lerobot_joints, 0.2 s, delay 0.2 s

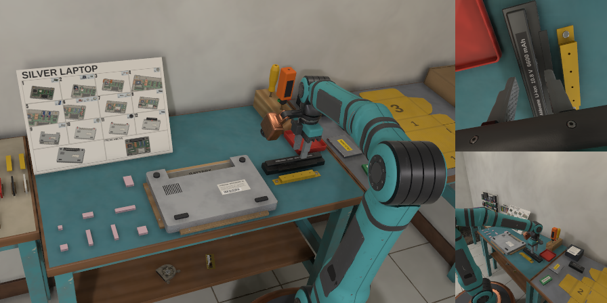R joints 23 -13 123 0 70 -105, 468 -171 60, 0 0 -100, -99 14 0, 36. Camera -431 733 994, 65 -45 -62, -50 -86 11
{"j1.pos": 22.8, "j2.pos": -13.2, "j3.pos": 123.2, "j4.pos": -0.1, "j5.pos": 69.7, "j6.pos": -104.6, "grip.pos": 33}

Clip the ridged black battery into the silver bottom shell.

{"j1.pos": 20.8, "j2.pos": -13.1, "j3.pos": 124.8, "j4.pos": -0.1, "j5.pos": 68.0, "j6.pos": -102.4, "grip.pos": 33}
